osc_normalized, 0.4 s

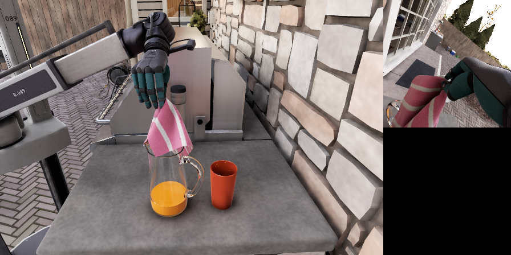R 678 258 355, 27 -22 -94, 52 -78 33, 0, tips 20 48 117, 23 58 122, 5 45 120, -13 48 120, -28 50 106. Camera 1094 -80 564, -60 65 -46, 74 68 -1

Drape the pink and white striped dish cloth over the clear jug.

[-0.011, -0.133, -0.107, 0.000, 0.000, 0.000, 1.00, 0.000, 0.000, 0.000, 0.000, 0.000, 0.000, 0.000, 0.000, 0.000, 0.000, 0.000, 0.000, 0.000, 0.000, 0.000]
